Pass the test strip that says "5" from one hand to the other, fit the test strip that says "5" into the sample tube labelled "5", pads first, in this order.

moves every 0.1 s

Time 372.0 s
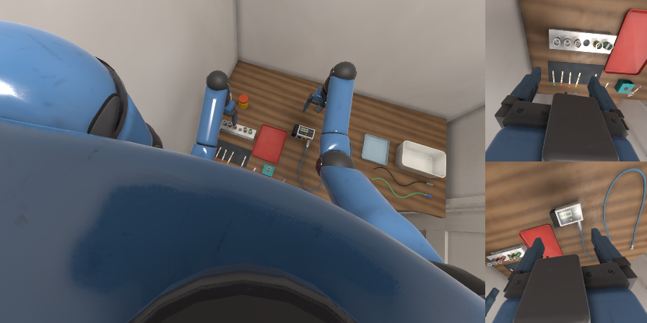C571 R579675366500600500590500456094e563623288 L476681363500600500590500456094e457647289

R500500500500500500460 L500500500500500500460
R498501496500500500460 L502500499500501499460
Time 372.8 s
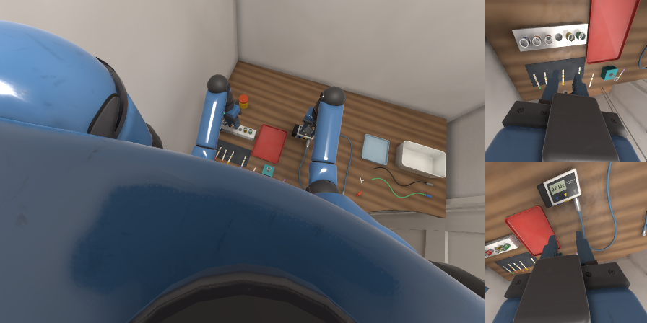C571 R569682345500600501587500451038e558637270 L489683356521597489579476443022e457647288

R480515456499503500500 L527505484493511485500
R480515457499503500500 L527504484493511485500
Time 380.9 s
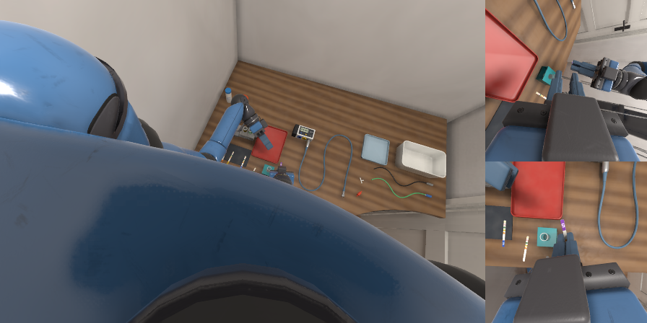C571 R540698307517583553599485491006e560645203 L528686330558549435498421439018e463645295

R490491522503477493500 L504498497499502498500
R491492520503479494500 L502499498
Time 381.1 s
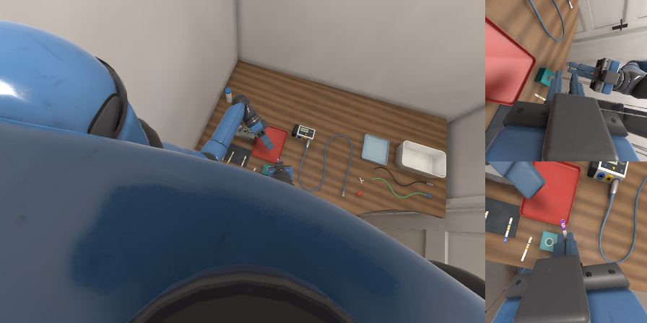C571 R538696313512581557598480509006e559645204 L529686329558547434495421439018e463645296

R493493515502484495500 L501499499500501499500
R495496509501490496500 L501499499
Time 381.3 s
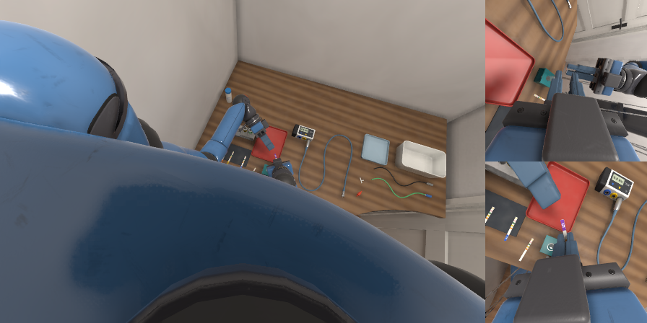C571 R536694316508580560595475521006e557646206 L530686329558547433495421440018e463645296

R498498504501495498500 L501499499499500499500
hold
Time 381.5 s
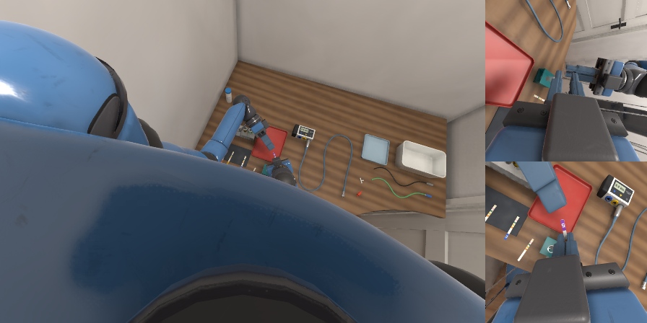C571 R535694317506579561593474525006e557646206 L530686328558546433494420440018e464645296

L500500500500500500500
hold
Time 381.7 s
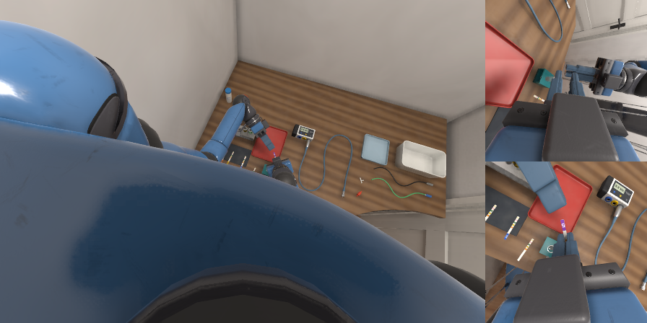C571 R535694317506579561593474525006e557646206 L530686329558546433494420440018e463645296

L501500499
L503504494
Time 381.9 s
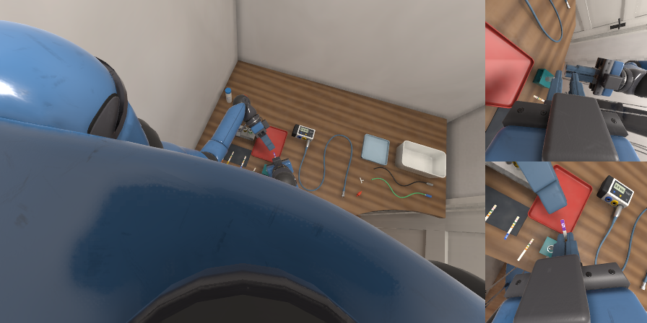C571 R535694317506579561593474525006e557646206 L530686328558546433494420440018e464645296

L505508489501500500500
L506509486
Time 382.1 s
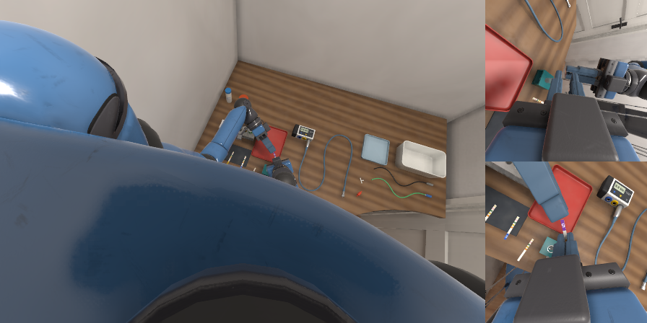C571 R535694317506579561593474525006e557646206 L532688325558546433494421439018e463645294

L506508487501500500500
L504505492
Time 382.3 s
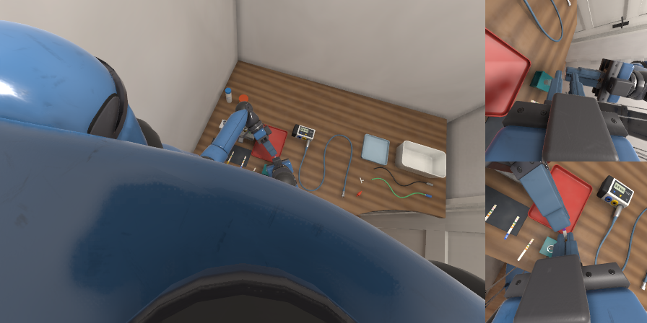C571 R535694317506579561593474525006e557646206 L533690323558547433494421439018e463646292

hold
hold
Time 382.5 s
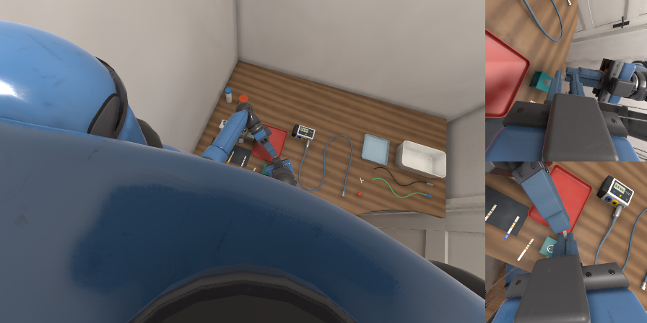C571 R535694317506579561593474525006e557646206 L533690322558547434494421439018e463646292

L500500501500500500482
hold
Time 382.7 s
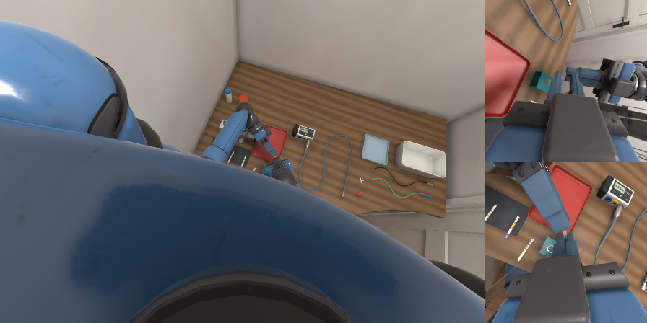C571 R535694317506579561593474525006e557646206 L533690322558547434494421439018e463646292

hold
hold
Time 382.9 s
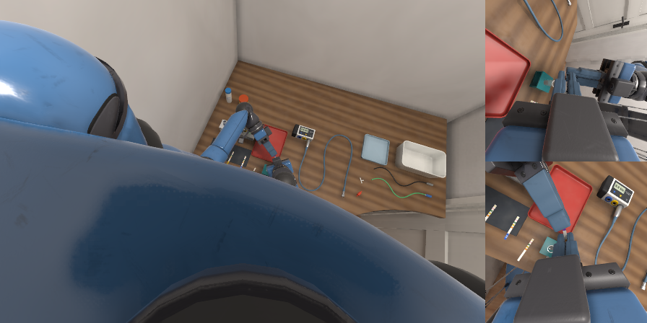C571 R535694317506579561593474525006e557646206 L533690322558547434494421439001e463646292

hold
hold
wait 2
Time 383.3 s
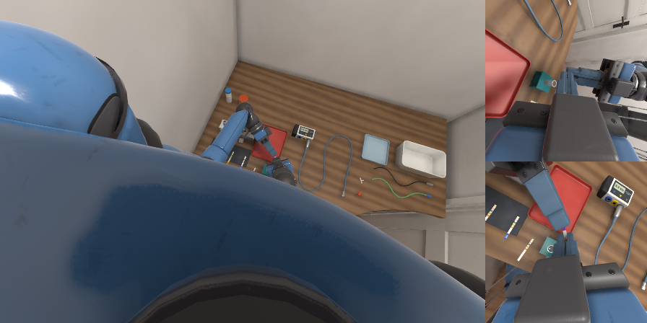C571 R535694317506579561593474525006e557646206 L533690322558547434494421439000e463646292

R500500500500500500514
hold
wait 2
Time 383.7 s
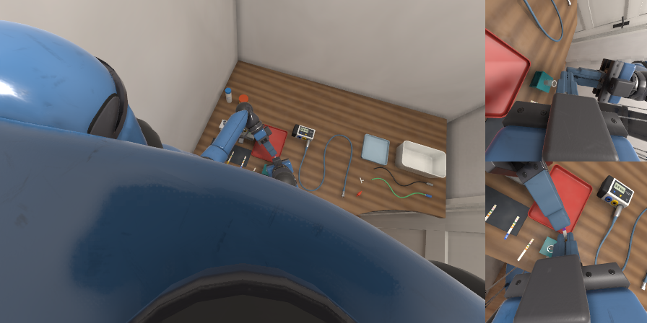C571 R535694317506579561593474525006e557646206 L533690322558547434494421439000e463646292

hold
hold
